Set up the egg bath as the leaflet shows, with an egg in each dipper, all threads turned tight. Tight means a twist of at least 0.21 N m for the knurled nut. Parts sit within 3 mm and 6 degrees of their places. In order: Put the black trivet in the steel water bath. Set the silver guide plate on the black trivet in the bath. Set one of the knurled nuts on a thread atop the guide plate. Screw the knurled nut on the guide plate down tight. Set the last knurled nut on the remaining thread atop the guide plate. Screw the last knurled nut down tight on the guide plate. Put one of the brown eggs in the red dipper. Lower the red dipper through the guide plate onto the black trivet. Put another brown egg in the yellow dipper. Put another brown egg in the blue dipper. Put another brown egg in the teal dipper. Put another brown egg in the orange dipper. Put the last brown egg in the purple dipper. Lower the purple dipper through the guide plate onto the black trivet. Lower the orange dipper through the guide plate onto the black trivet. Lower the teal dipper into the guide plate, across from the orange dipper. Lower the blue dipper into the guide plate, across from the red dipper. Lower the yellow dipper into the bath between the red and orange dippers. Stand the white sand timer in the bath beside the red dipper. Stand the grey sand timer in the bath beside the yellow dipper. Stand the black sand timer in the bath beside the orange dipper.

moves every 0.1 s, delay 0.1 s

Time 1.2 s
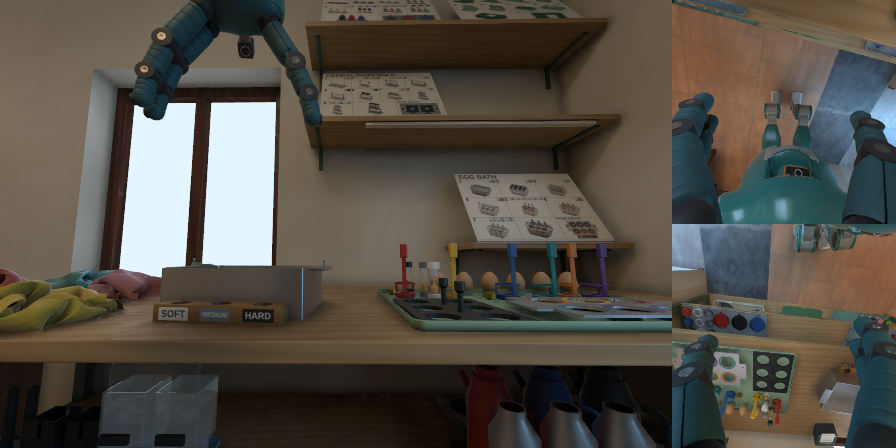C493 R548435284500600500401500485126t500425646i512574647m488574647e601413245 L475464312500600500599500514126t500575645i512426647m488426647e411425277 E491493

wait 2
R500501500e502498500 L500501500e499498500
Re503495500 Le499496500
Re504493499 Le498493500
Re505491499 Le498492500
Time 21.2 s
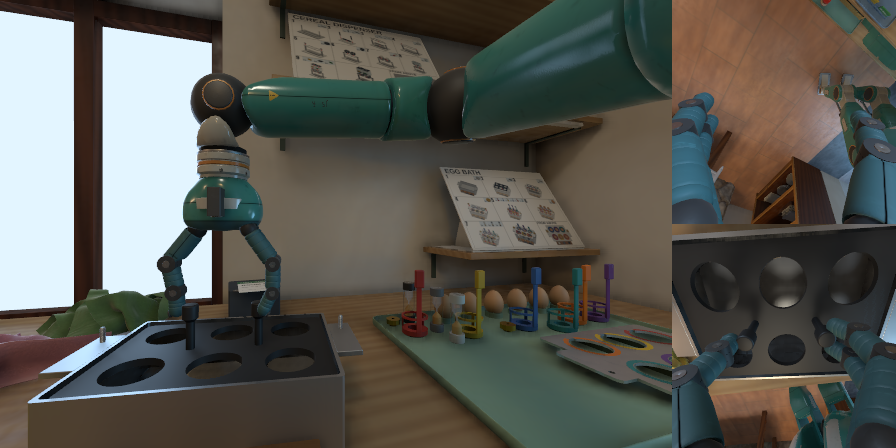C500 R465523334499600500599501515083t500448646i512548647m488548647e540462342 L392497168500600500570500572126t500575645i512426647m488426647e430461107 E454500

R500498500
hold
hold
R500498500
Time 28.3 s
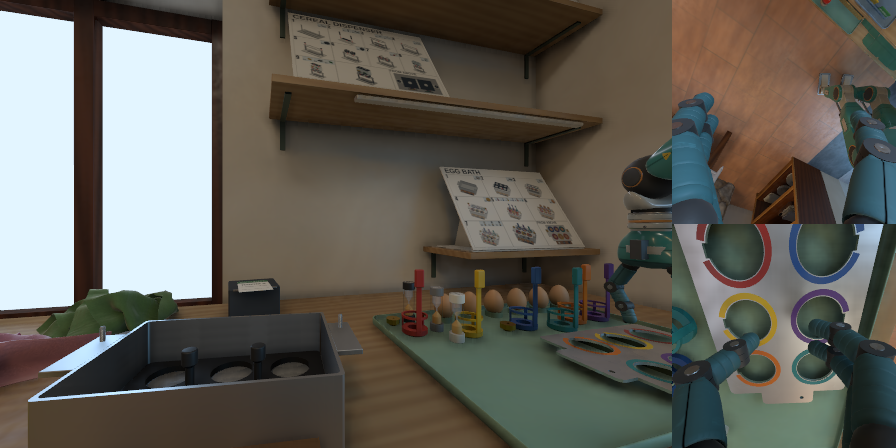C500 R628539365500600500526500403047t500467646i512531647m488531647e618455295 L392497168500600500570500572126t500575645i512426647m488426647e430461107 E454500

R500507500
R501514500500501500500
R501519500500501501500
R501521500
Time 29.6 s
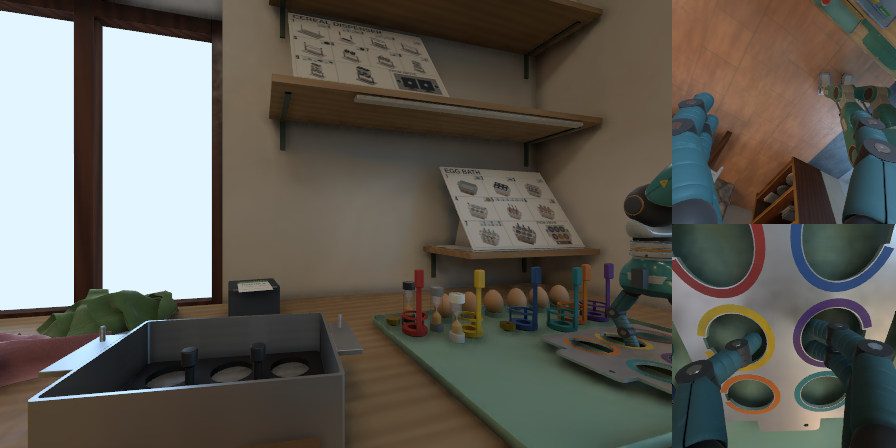C500 R629551365499600500525500403039t500471646i512527647m488528647e617458300 L391497168500600500570500572126t500575645i512426647m488426647e430461107 E454500

Rt500502498i500498498m500498498
Rt500507496i500495497m500495497
Rt500510496i500493497m500493497
Rt500511497i500491498m500491498
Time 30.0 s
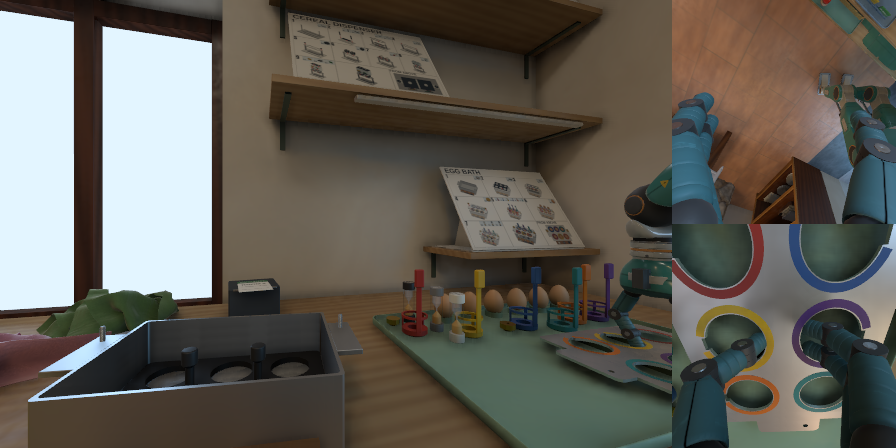C500 R629551365499600500525500403031t500476644i512524646m488525646e617458300 L392497168500600500570500572126t500575645i512426647m488426647e430461107 E454500

R500500500
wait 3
R500492500
R500483500e503497493
R500473500t500511497e504495490
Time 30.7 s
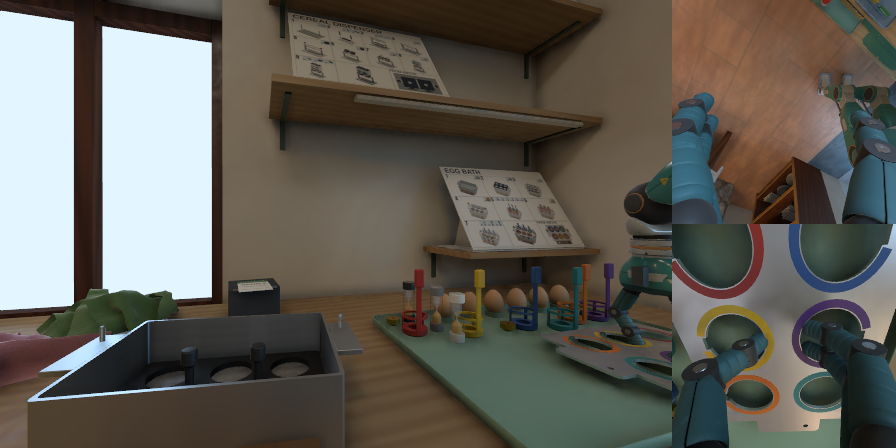C500 R629549365499600500525500403030t500476645i512523646m488524646e617457299 L392497168500600500570500572126t500575645i512426647m488426647e430461107 E454500

R499463500t500511496i500491497e503491489
R500454500e502488489
R498449500m500491498e501487489
R489447498500495500500e501486488
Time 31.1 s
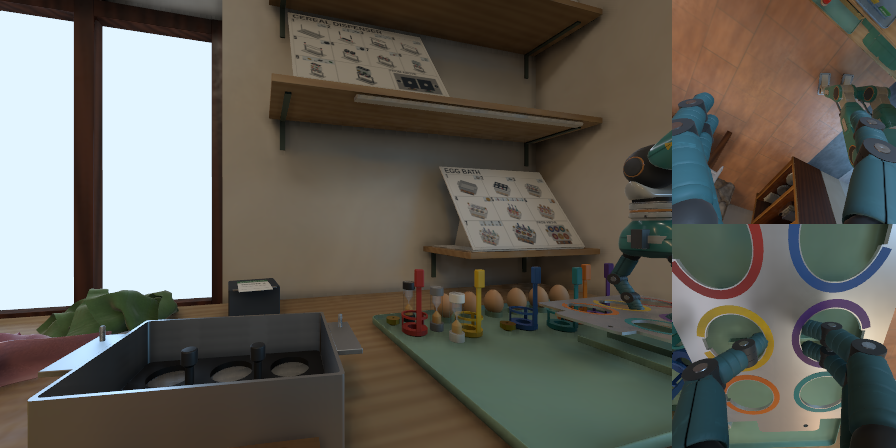C500 R629533365499600500525501403030t500477645i512523646m488524646e618454294 L391497168500600500570500572126t500575645i512426647m488426647e430461107 E454500

R476449496499488500500e501487487
R458467492499477500500
R442487489500469501500
R434497488500465501500
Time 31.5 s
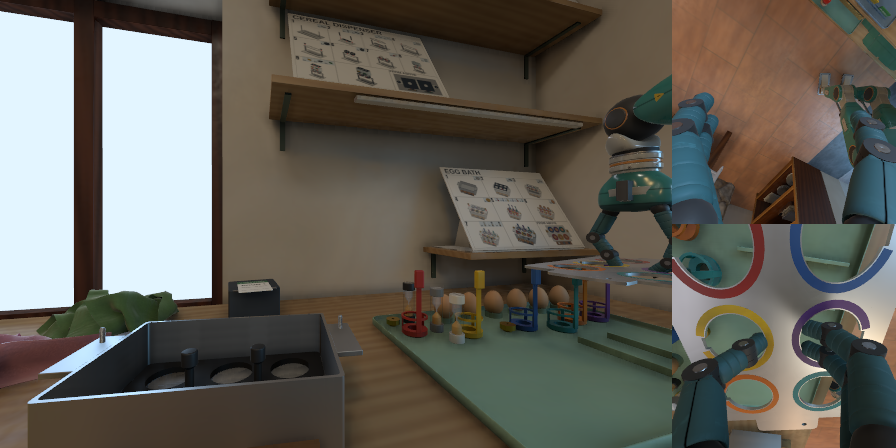C500 R615516362500600500548500412030t500476645i512523646m488524646e619449289 L392497168500600500570500572126t500575645i512426647m488426647e430461107 E454500

R433499488499464501500e500502502
R432500487499463501500e498505509
R432500487500464501500e496504514
R432500487500464501500e493503520
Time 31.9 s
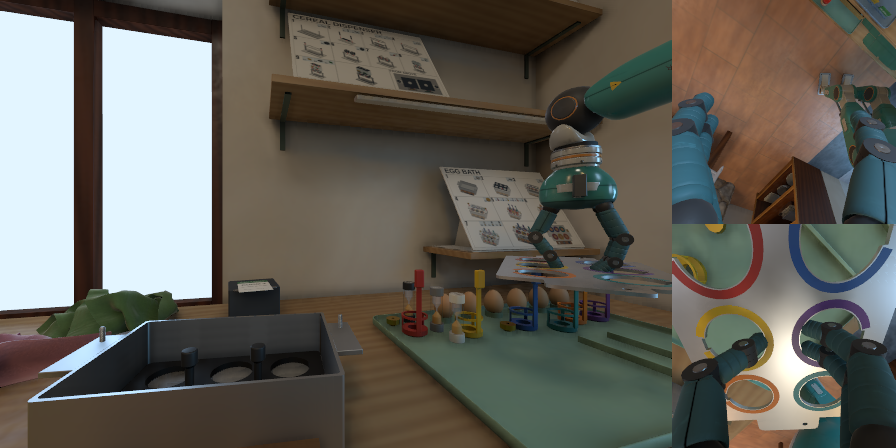C500 R587516357500600499586500449030t500476645i512523646m488524646e619448289 L392497168500600500570500572126t500575645i512426647m488426647e430461107 E454500

R432500487500464501500e490503526
R433500487499464501500e486504532
R433499488499465501500e481504537
R434500488500465501500e475504540
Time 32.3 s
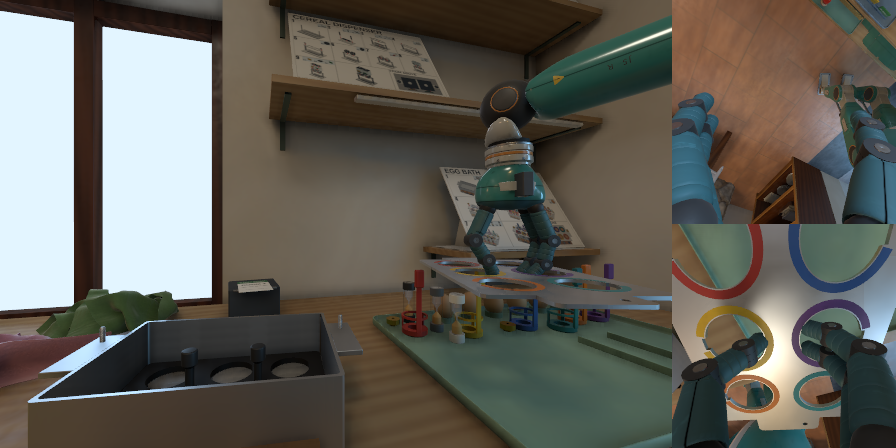C500 R558516351500600499600500501030t500476645i512523646m488524646e614450300 L392497168500600500570500572126t500575645i512426647m488426647e430461107 E454500

R433500487500464501500e470505542
R433499487500464501500
R433499487500465501500
R434500487499465500500
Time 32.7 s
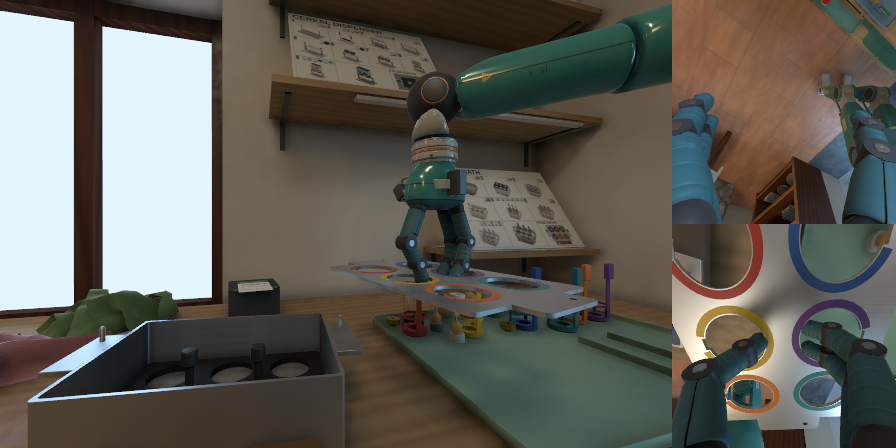C500 R529516345500600500585500552030t500476645i512523646m488524646e601452318 L391497168500600500570500572126t500575645i512426647m488426647e430461107 E454500

R433500487499464500500
R433499487500464501500
R433499487500464501500e439505527
R433499487500464501500e436504521
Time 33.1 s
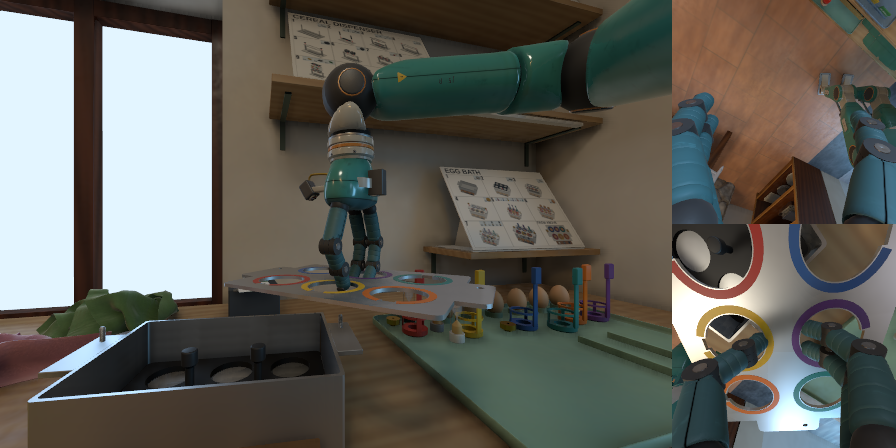C500 R500516340500600499547500588030t500476645i512523646m488524646e578454335 L392497168500600500570500572126t500575645i512426647m488426647e430461107 E454500

R434500487500465501500e436506515
R440501487500468501500e439508509
R448500489500472501500e448504503
R465506493500481501500
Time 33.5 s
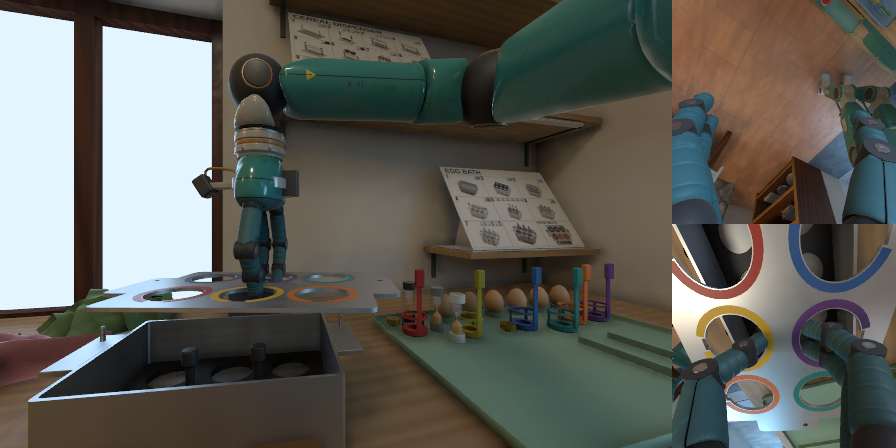C500 R473517334500600499498501600030t500476645i512523646m488524646e550457342 L392497168500600500570500572126t500575645i512426647m488426647e430461107 E454500

R483511497500490501500
R495509499
R499503500
hold
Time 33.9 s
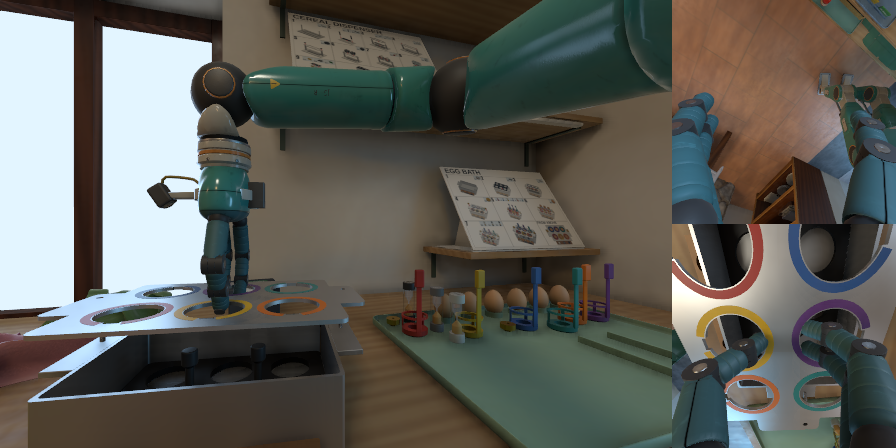C500 R466520333500600499484501599030t500476645i512523646m488524646e540459342 L392497168500600500570500572126t500575645i512426647m488426647e430461107 E454500

hold
R500505502501500500500
R499511504501500499500
R498514503
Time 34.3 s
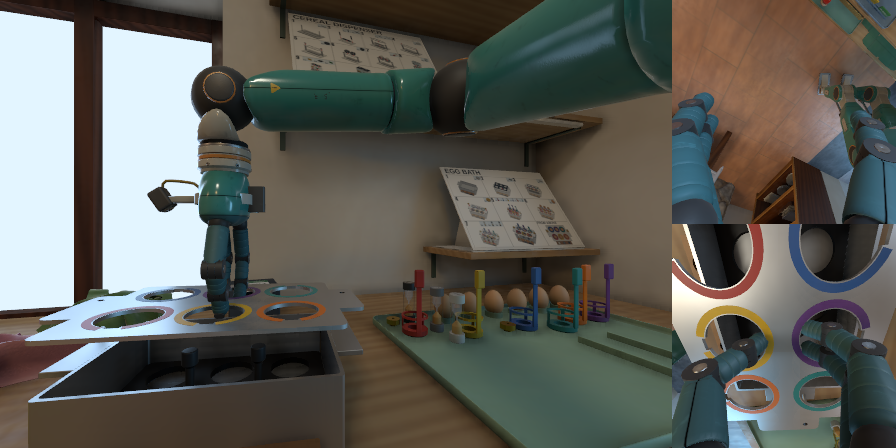C500 R466522333500600500484500599030t500476645i512523646m488524646e540460342 L392497168500600500570500572126t500575645i512426647m488426647e430461107 E454500

R498513503
R500510502
R500508500
R500507499
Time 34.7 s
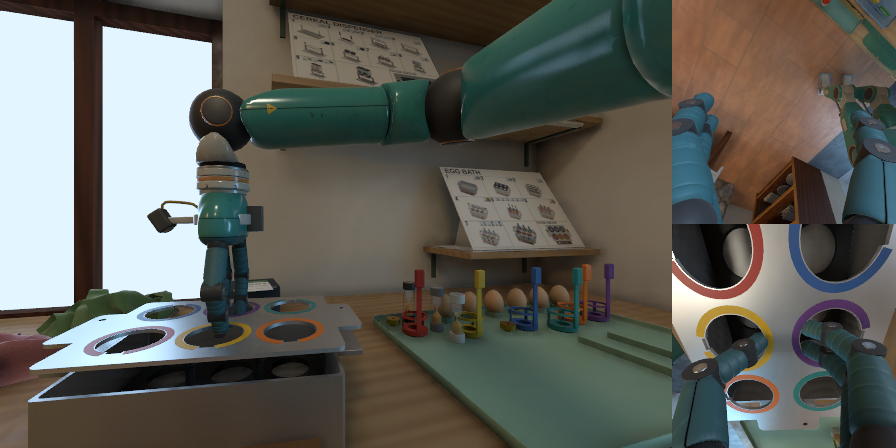C500 R465528335501600500484500599030t500476645i512523646m488524646e539462342 L392497168500600500570500572126t500575645i512426647m488426647e430461107 E454500

R500507500
R500506500
R500505500
R500505499
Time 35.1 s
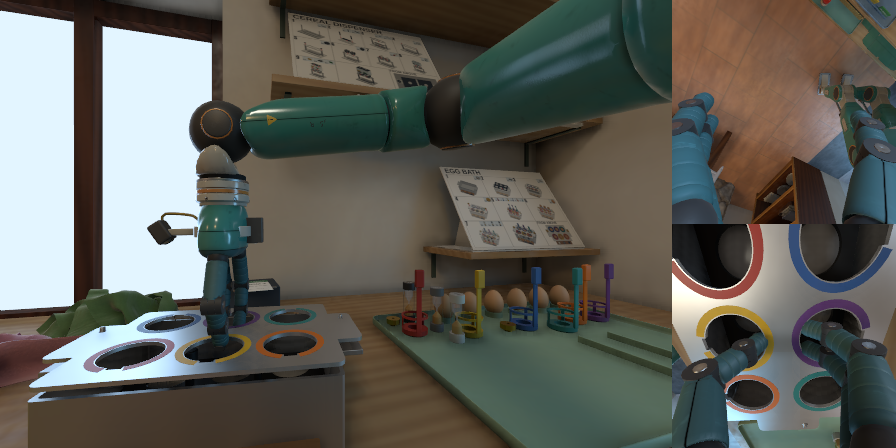C500 R465531335501600500485500599030t500476645i512523646m488524646e539464343 L392497168500600500570500572126t500575645i512426647m488426647e430461107 E454500

R501505500
R501504500
hold
hold
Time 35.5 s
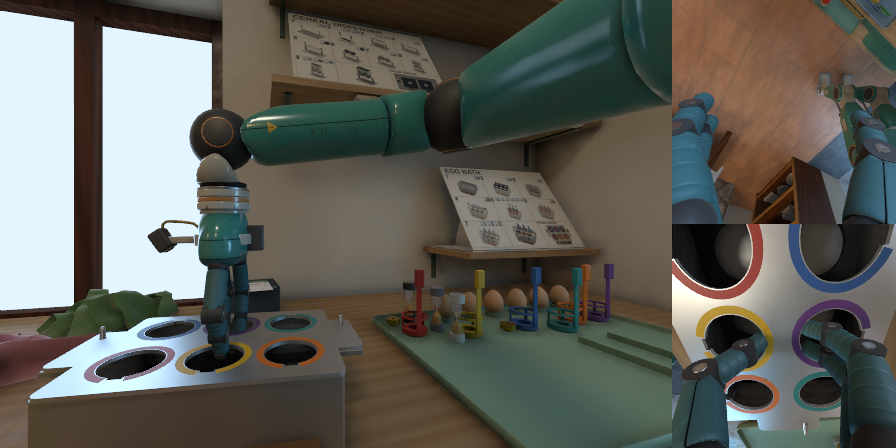C500 R465533335501600500485500599032t500475645i512524646m488524647e539465343 L392497168500600500570500572126t500575645i512426647m488426647e430461107 E454500

Rt500506499i500496499m500495499
R500500500t500499500i500499500m500499500
Rt500498500i500501500m500502500
Rt500497500i500503500m500503500
Rt500497500i500504500m500504500
Rt500497500i500504500m500504500
hold
Rt500498500i500502500
hold
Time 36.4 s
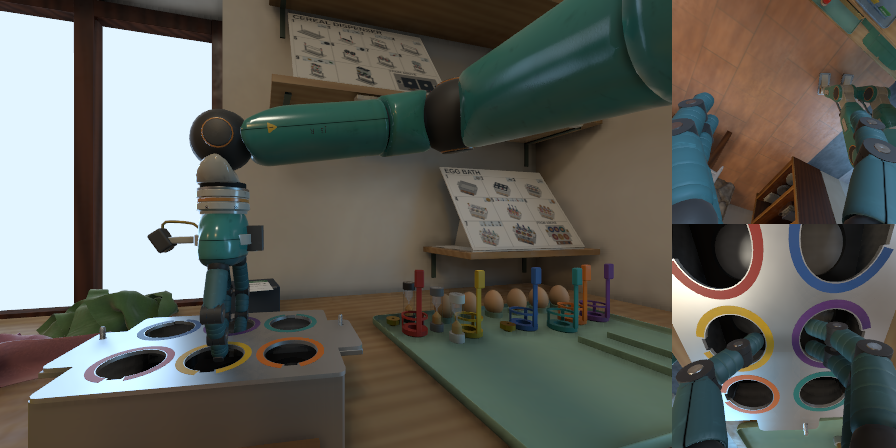C500 R465533335501600500485500599041t500471645i512529646m488529647e539465343 L392497168500600500570500572126t500575645i512426647m488426647e430461107 E454500

hold
Rt500499500
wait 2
R500491500
R501483501501503500500t500504500i500497500m500496500
R506481507501515500500t500503500i500498500m500497500
R513485515500529500500i500497500m500497500
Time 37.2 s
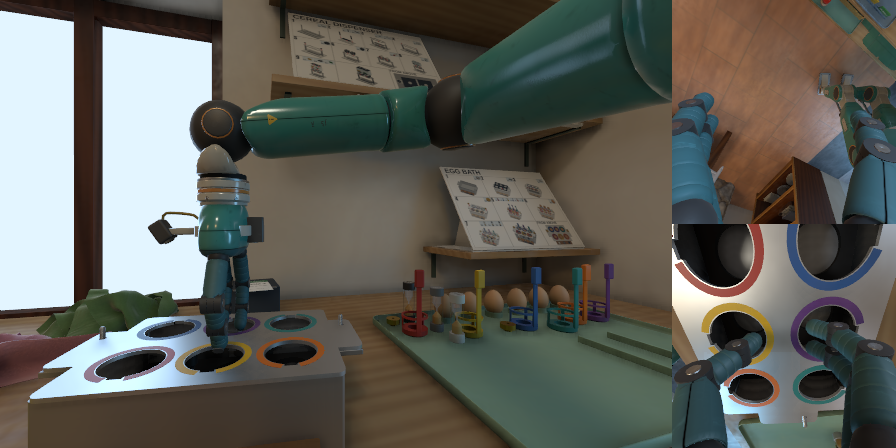C500 R466529335501600501486500599042t500470645i512529646m488529647e539464343 L392497168500600500570500572126t500575645i512426647m488426647e430461107 E454500

R518491521500539500500t500503500i500497500m500497500
R520497522500543500500t500508498i500493499m500493499e520492499
R520499522500544500500t500502500i500499500m500498500
R519498522500544500500t500498500m500501500
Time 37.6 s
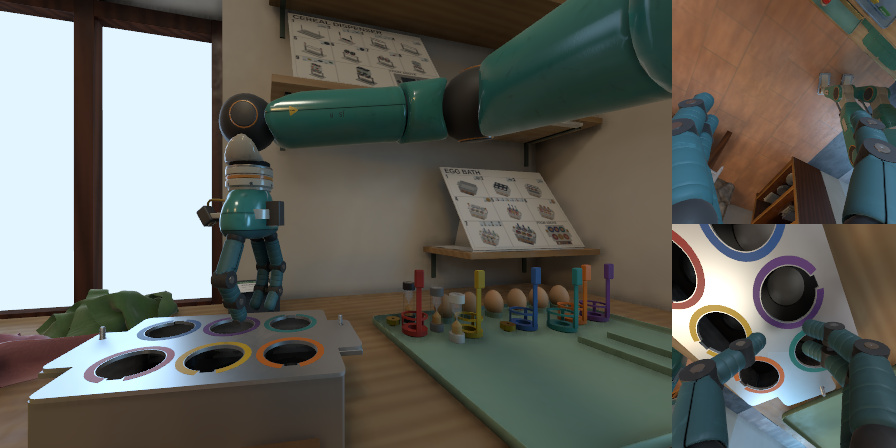C500 R472526342501600500538500593033t500475645i512525646m488525647e546461343 L392497168500600500570500572126t500575645i512426647m488426647e430461107 E454500

R520501522500544500500t500496501
R521500523501545500500
R520499523501545500500
R520499522500544500500
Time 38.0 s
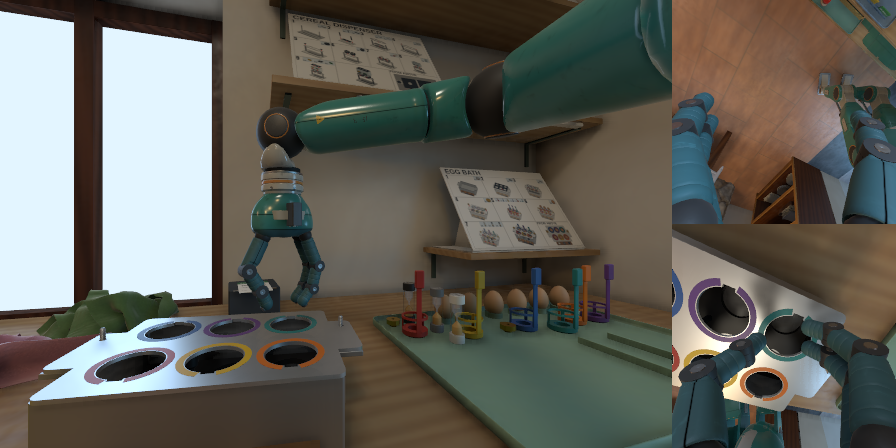C500 R481525352500600499587500550034t500474645i512525646m488525646e554460342 L392498168500600500570500572126t500575645i512426647m488426647e430461107 E454500

R520500522500544500500
R520500523501545500500e513494497
R520499523501545500500
R520498522501544500500
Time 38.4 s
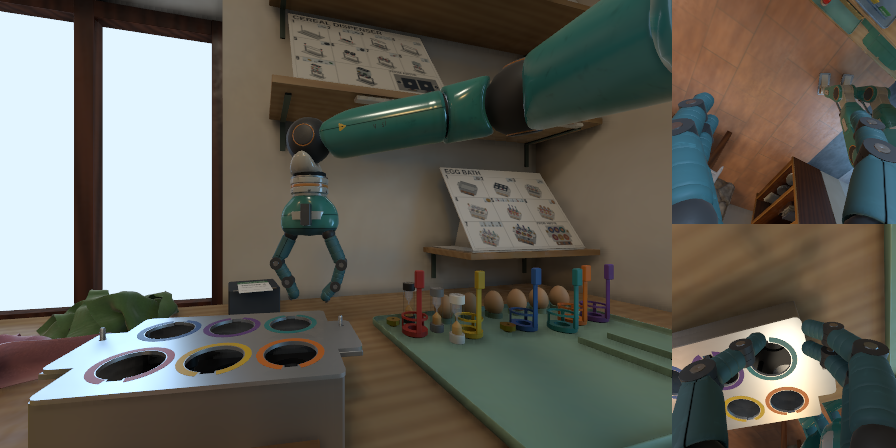C500 R489525362500600499599500486034t500474645i512525646m488525646e561459341 L392498168500600500570500572126t500575645i512426647m488426647e430461107 E454500

R520499522500544500500
R520500523500544500500
R521500523501545499500
R520500522501545499500
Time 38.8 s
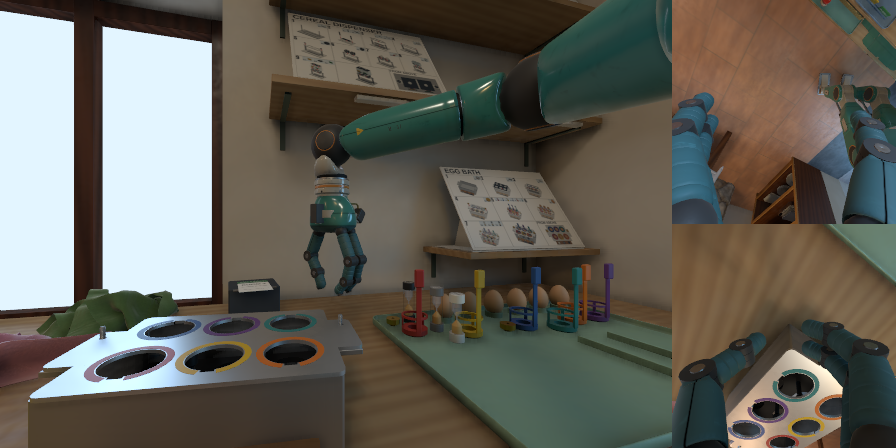C500 R498524372499600499570500428034t500474645i512525646m488525646e565458340 L391497168500600500570500572126t500575645i512426647m488426647e430461107 E454500

R520500522501544500500
R520499523500544500500
R520499523500545500500e503498500
R520499522501545500500e502497499
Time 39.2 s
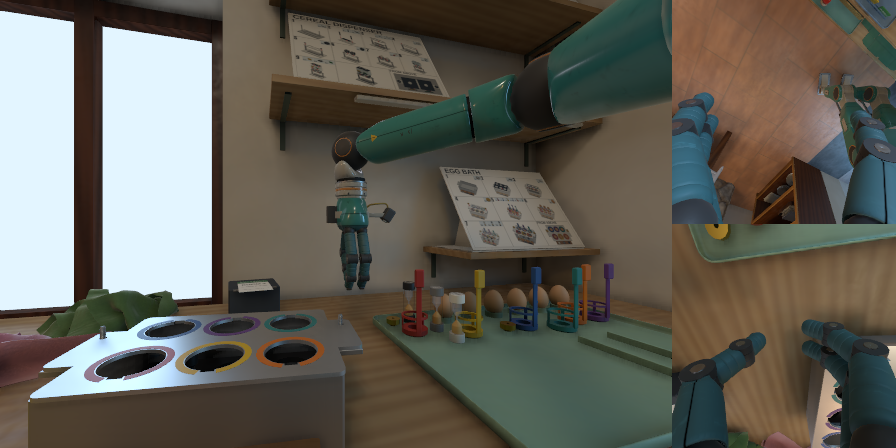C500 R507524381500600500511500401034t500474645i512525646m488525646e568459339 L392497168500600500570500572126t500575645i512426647m488426647e430461107 E454500

R520499522501544500500e501499500
R520500522501544499500e500501500
R520500522500544499500e498501501
R520499523501545500500
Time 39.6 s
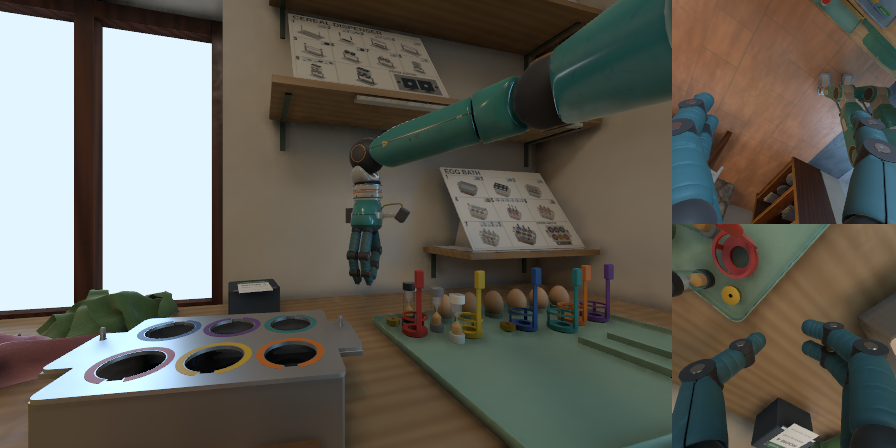C500 R515524391500600500447500415034t500474645i512525646m488525646e569459339 L392498168500600500570500572126t500575645i512426647m488426647e430461107 E454500

R520499522501544500500
R520499522501544500500
R520500522500544500500
R519501522500543500500
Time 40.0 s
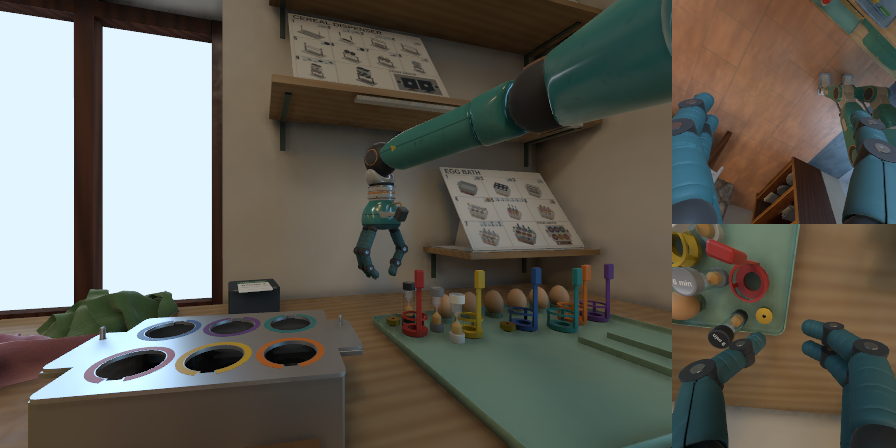C500 R524524400500600500406500465034t500474645i512525646m488525646e567459340 L392497168500600500570500572126t500575645i512426647m488426647e430461107 E454500

R514507516501532499500
R509512510501520499500
R504509504501509500500
R501504501
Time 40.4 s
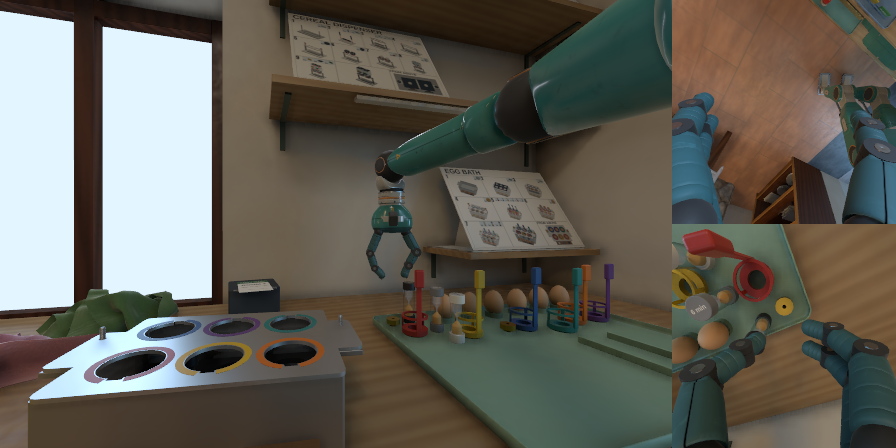C500 R530527408500600500401500513034t500474645i512525646m488525646e564462341 L392497168500600500570500572126t500575645i512426647m488426647e430461107 E454500

R500500500500500500500
R500500500
hold
R500501500
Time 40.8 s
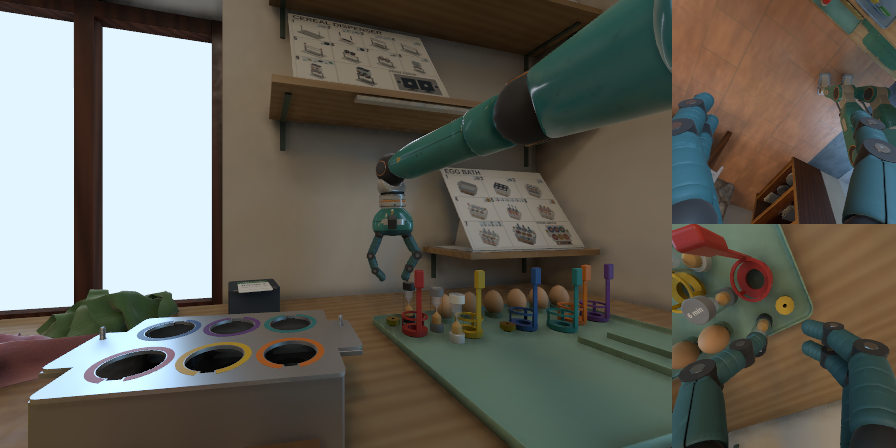C500 R530528408500600500401500516034t500474645i512525646m488525646e564463341 L391497168500600500570500572126t500575645i512426647m488426647e430461107 E454500

R499506497
R499513494
R499518494
R499519496
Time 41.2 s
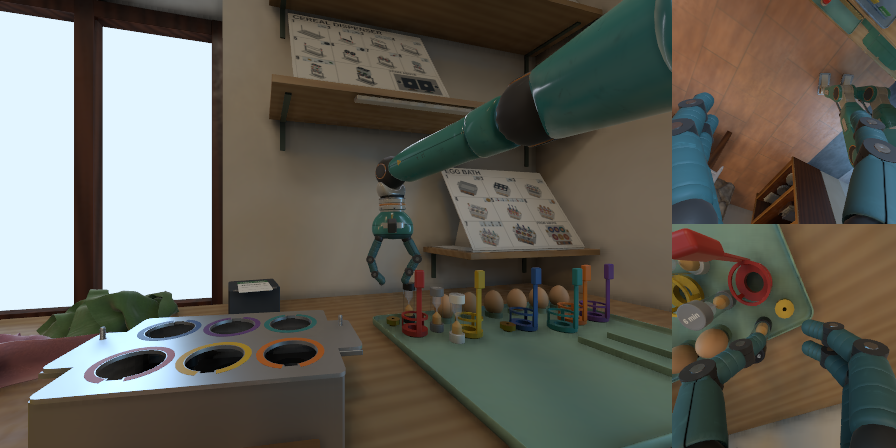C500 R530530407500600500401500516034t500474645i512525646m488525646e565463341 L392497168500600500570500572126t500575645i512426647m488426647e430461107 E454500

R499520498
R500520499
R500520499
R500519500
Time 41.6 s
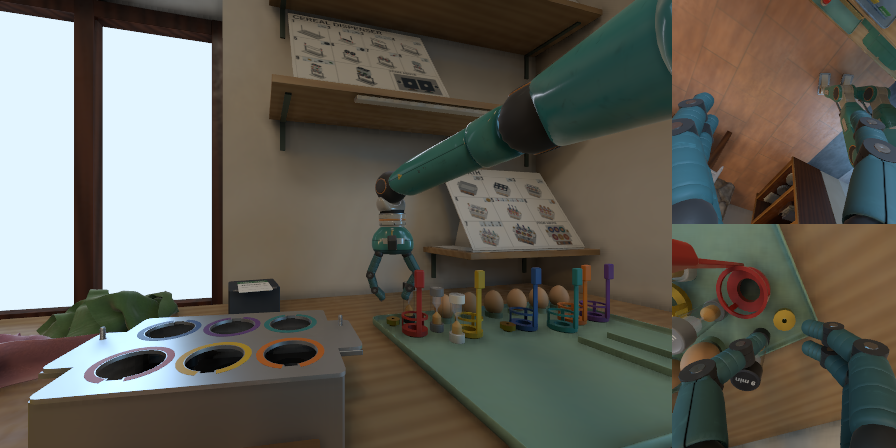C500 R530539406500600500401500516034t500474645i512525646m488525646e565466341 L392497168500600500570500572126t500575645i512426647m488426647e430461107 E454500

R500519500
R500519500t500503500i500497500m500496500
R500518500t500511500i500489500m500489500
R500515500t500505499i500497499m500496499
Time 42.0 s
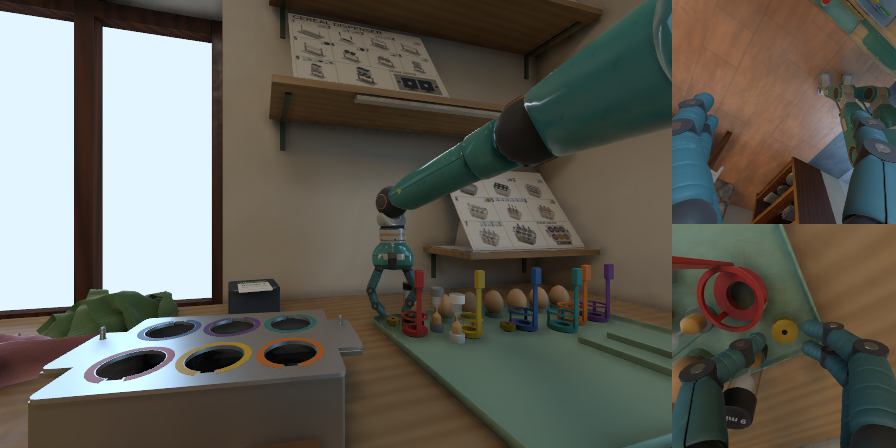C500 R530547405500600500401500516034t500474645i512524646m488525646e564469342 L392497168500600500570500572126t500575645i512426647m488426647e430461107 E454500

R500508500t500501500i500498500m500498500
R500503500t500503499i500498499m500497499
Rt500513496i500490498m500490498
Rt500518494i500487496m500486496
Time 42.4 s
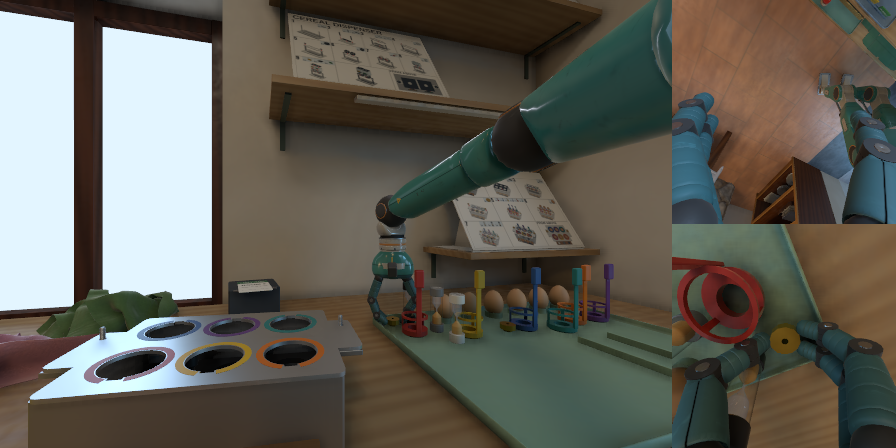C500 R530551406500600500401500516024t500479645i512520646m488520646e563471342 L392497168500600500570500572126t500575645i512426647m488426647e430461107 E454500

Rt500514495i500490497m500489496
Rt500515494i500489496m500488495
Rt500515494
Rt500516494i500488496m500487496
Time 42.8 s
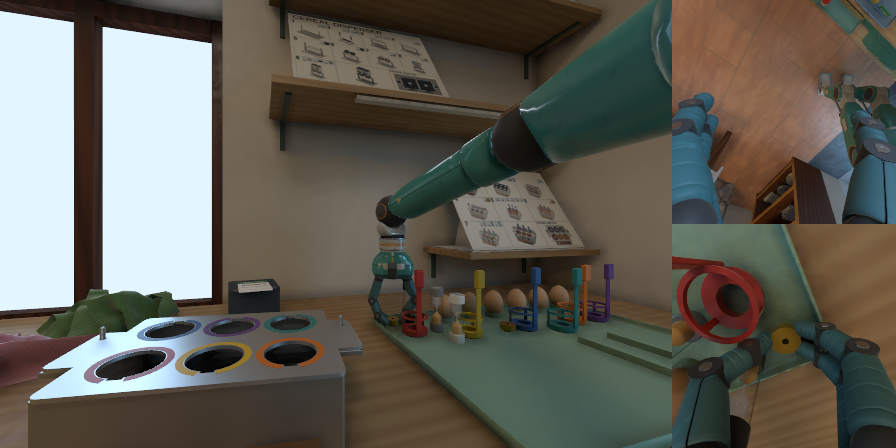C500 R530551406500600500401500516019t500481645i512517646m488518646e564471342 L392497168500600500570500572126t500575645i512426647m488426647e430461107 E454500

R500499500
R499491499500499500500t500517493
R497483498500495500500i500487496m500486495e501488499
R489482492500480500500i500487495m500485494
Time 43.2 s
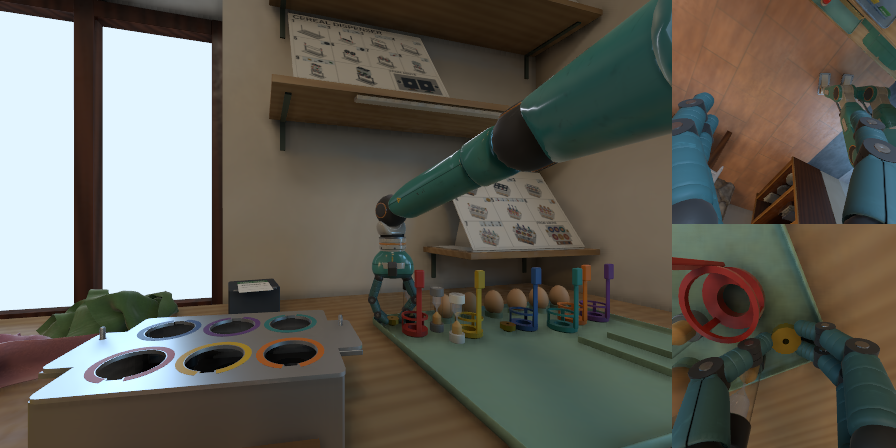C500 R530550405500600500401500515019t500482645i512517646m488518646e564471342 L392497168500600500570500572126t500575645i512426647m488426647e430461107 E454500

R479486486499464500500t500518492i500486495
R474489483499457500500
R473490482500455500500t500520491i500484494m500483494
R475491482500455500500t500521490m500483493
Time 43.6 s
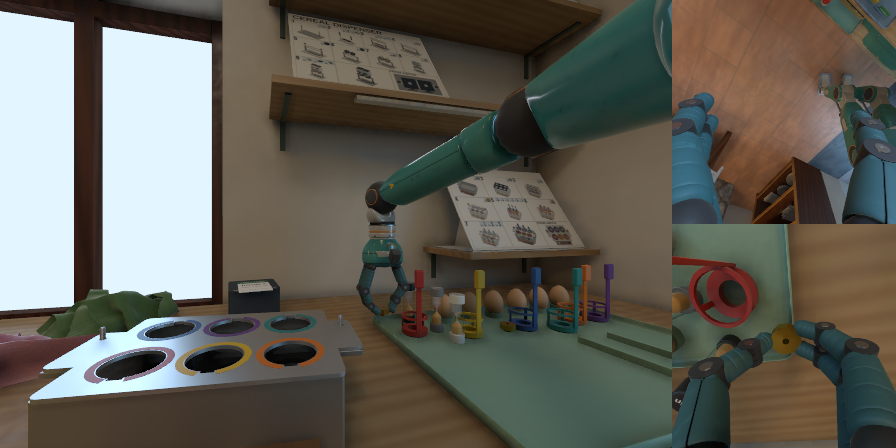C500 R522543400500600500404500471019t500482645i512517646m488518646e564466342 L391497168500600500570500572126t500575645i512426647m488426647e430461107 E454500

R474491482499455500500
R474490482499455500500
R474491482499455500500
R474491482499455500500
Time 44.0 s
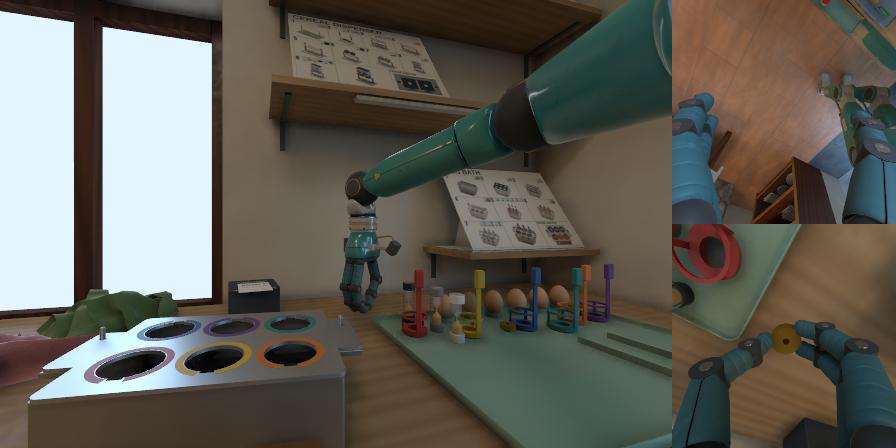C500 R511539393500600500443500418018t500482644i512517646m488518646e563465342 L391497168500600500570500572126t500575645i512426647m488426647e430461107 E454500

R473491483499455500500e491495500
R473490482499455500500
R474490482499455500500
R475491482500455500500
